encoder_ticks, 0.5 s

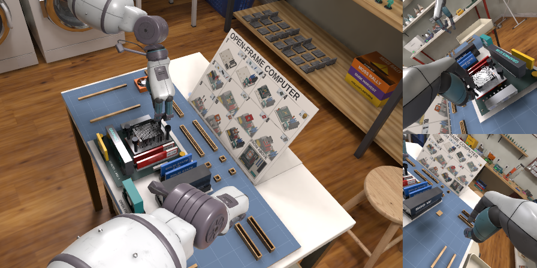R joints 138 69 -129 100 -93 36 -166, 751 -429 181, 0 0 -100, 95 32 0, 8, tips 21 38 153, 23 79 155, 8 55 93. L joints 106 33 -94 81 113 -54 -53, 775 23 105, 0 0 -100, -1 100 0, 5, tips 22 -46 153, 35 -72 155, 8 -69 154. Torso joints 469. Camera 501 -738 926, 33 58 -75, 91 -41 8
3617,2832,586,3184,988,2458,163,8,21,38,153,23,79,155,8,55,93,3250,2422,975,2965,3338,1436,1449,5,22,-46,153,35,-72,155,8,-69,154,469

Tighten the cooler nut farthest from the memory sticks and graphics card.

3617,2833,585,3185,987,2458,164,8,21,38,153,23,79,155,8,55,93,3250,2423,975,2967,3337,1435,1451,0,22,-50,151,34,-69,154,9,-68,153,469
